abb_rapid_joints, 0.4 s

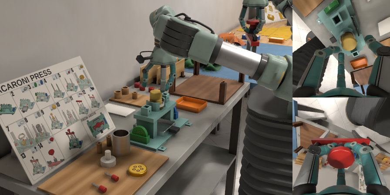R joints 133 62 -81 123 -107 152 114, 274 -297 337, 0 0 -100, 24 97 0, 20, tips 0 -19 146, 16 8 145, -15 8 145. L joints 110 17 -100 85 143 -106 -87, 521 47 178, 0 0 -100, 99 -13 0, 49, tips 0 73 147, 10 -6 146, -11 -6 147. Torso joints 276. Base. Camera 102 1189 620, 36 -86 -37, -92 -39 0
T_ROB_R: MoveAbsJ [132.9,61.7,-80.7,123.4,-107.2,152.2,114.3], vmax, fine, tool0;
T_ROB_R: g_MoveTo 20.3;
T_ROB_R: Set_thumb [0.0,-19.2,145.9];
T_ROB_R: Set_index [15.7,8.2,145.4];
T_ROB_R: Set_middle [-15.3,8.4,145.2];
T_ROB_L: MoveAbsJ [109.7,16.8,-99.6,85.4,142.5,-106.2,-87.0], vmax, fine, tool0;
T_ROB_L: g_MoveTo 48.7;
T_ROB_L: Set_thumb [0.0,72.6,146.5];
T_ROB_L: Set_index [10.2,-6.1,146.4];
T_ROB_L: Set_middle [-10.7,-6.4,146.9];
Set_torso [276.4];
Set_base [0.0,0.0,0.0];

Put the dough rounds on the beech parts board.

T_ROB_R: MoveAbsJ [133.3,61.5,-80.8,123.1,-107.3,152.5,114.0], vmax, fine, tool0;
T_ROB_R: g_MoveTo 34.6;
T_ROB_R: Set_thumb [1.0,16.2,122.6];
T_ROB_R: Set_index [-23.7,-19.3,103.4];
T_ROB_R: Set_middle [23.3,-16.8,102.4];
T_ROB_L: MoveAbsJ [104.9,17.6,-99.8,88.1,136.2,-102.7,-86.5], vmax, fine, tool0;
T_ROB_L: g_MoveTo 48.4;
T_ROB_L: Set_thumb [0.0,72.3,146.5];
T_ROB_L: Set_index [10.5,-6.7,146.5];
T_ROB_L: Set_middle [-10.8,-6.2,147.0];
Set_base [-0.1,-0.1,0.0];
